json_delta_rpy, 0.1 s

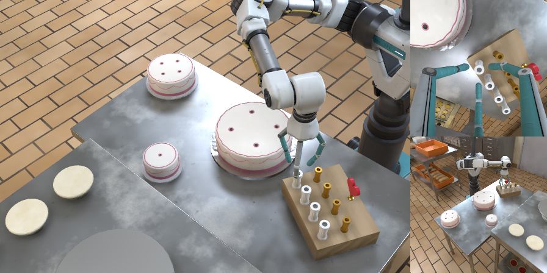R 550 73 156, 0 0 -100, -13 99 0, 51, tips 0 -31 200, 28 16 200, -28 16 200. Base. Camera 1245 674 1292, -37 -56 -74, -80 60 -6

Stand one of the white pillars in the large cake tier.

{"arm": {"position": {"x": 0.4, "y": 0.3, "z": -0.6}, "grip": 0.27, "thumb": {"thumb_x": 0.0, "thumb_y": -2.7, "thumb_z": 0.0}}}
